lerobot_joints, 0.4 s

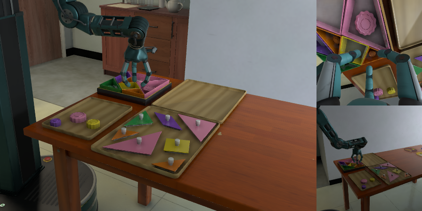R joints 6 21 71 38 -110 70, 468 24 75, -1 1 -100, 38 -93 -1, 49, tips 0 -33 152, 28 16 152, -28 16 152. Torso joints 750. Base. Camera 828 -1194 530, -19 90 -40, 97 23 4
{"j1.pos": 5.9, "j2.pos": 21.4, "j3.pos": 71.1, "j4.pos": 37.6, "j5.pos": -110.2, "j6.pos": 69.8, "grip.pos": 33, "thumb_x.pos": 0.0, "thumb_y.pos": -32.9, "thumb_z.pos": 152.2, "index_x.pos": 28.2, "index_y.pos": 16.3, "index_z.pos": 152.1, "middle_x.pos": -28.2, "middle_y.pos": 16.3, "middle_z.pos": 152.4, "t1.pos": 749.5, "forward.pos": 0.0, "left.pos": 0.0, "turn_left.pos": 0.0}

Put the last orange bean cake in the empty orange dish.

{"j1.pos": 8.8, "j2.pos": 22.9, "j3.pos": 65.7, "j4.pos": 45.0, "j5.pos": -107.9, "j6.pos": 81.6, "grip.pos": 51, "thumb_x.pos": 0.0, "thumb_y.pos": -45.9, "thumb_z.pos": 152.2, "index_x.pos": 40.2, "index_y.pos": 23.3, "index_z.pos": 152.1, "middle_x.pos": -40.2, "middle_y.pos": 23.3, "middle_z.pos": 152.4, "t1.pos": 749.5, "forward.pos": 0.0, "left.pos": 0.0, "turn_left.pos": 0.0}
